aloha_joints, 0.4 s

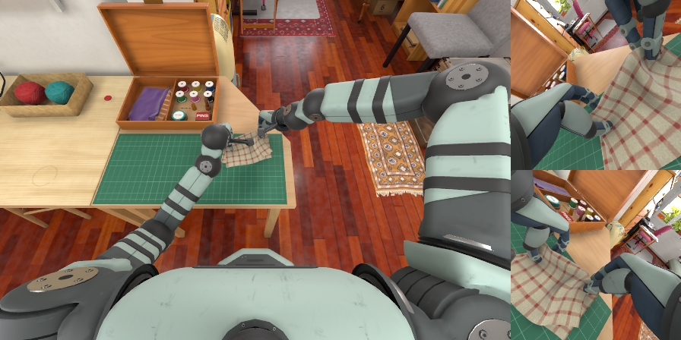R joints 108 21 50 97 23 13 -29, 552 -18 811, -6 25 -96, 95 31 2, 0, tips 12 31 106, 14 42 105, 6 42 108, -9 36 47. L joints 24 11 144 105 -21 87 -153, 540 87 772, 5 -10 -99, -99 -17 -3, 32, tips 13 -17 104, 20 -62 105, 5 -62 105, -8 -34 55. Torso joints 654. Base. Head 0 62. Camera 119 0 1367, 47 0 -89, 0 -100 0
[0.420, 0.192, 2.521, 1.828, -0.366, 1.511, -2.670, 0.40, 0.013, -0.017, 0.104, 0.020, -0.062, 0.105, 0.005, -0.062, 0.105, -0.008, -0.034, 0.055, 1.884, 0.364, 0.871, 1.696, 0.399, 0.222, -0.506, 0.00, 0.012, 0.031, 0.106, 0.014, 0.042, 0.105, 0.006, 0.042, 0.108, -0.009, 0.036, 0.047, 0.654, 0.000, 0.000, 0.000, -0.001, 1.084]

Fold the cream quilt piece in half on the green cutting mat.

[0.423, 0.176, 2.532, 1.815, -0.360, 1.526, -2.676, 0.40, 0.013, -0.017, 0.104, 0.020, -0.062, 0.106, 0.006, -0.063, 0.106, -0.008, -0.034, 0.055, 1.884, 0.365, 0.871, 1.696, 0.399, 0.222, -0.507, 0.00, 0.015, 0.059, 0.096, 0.016, 0.030, 0.101, 0.003, 0.028, 0.099, -0.009, 0.036, 0.047, 0.654, 0.000, 0.000, 0.000, -0.001, 1.083]
